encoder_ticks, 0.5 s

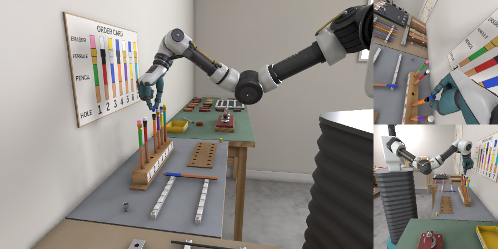R joints 45 36 81 56 -98 -34, 558 -408 1104, 0 -1 -100, 79 61 0, 2, tips 15 34 125, 16 58 126, 7 44 71, -10 40 63, -22 39 57. Torso joints 439. Base. Camera 612 414 1254, -20 -95 -26, -98 21 -1
2555,2456,2970,2685,936,1657,2,15,34,125,16,58,126,7,44,71,-10,40,63,-22,39,57,439,0,0,2048

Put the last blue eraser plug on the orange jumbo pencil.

2534,2455,2968,2685,957,1648,0,15,37,124,16,55,125,7,44,71,-10,40,64,-21,39,57,439,0,0,2048
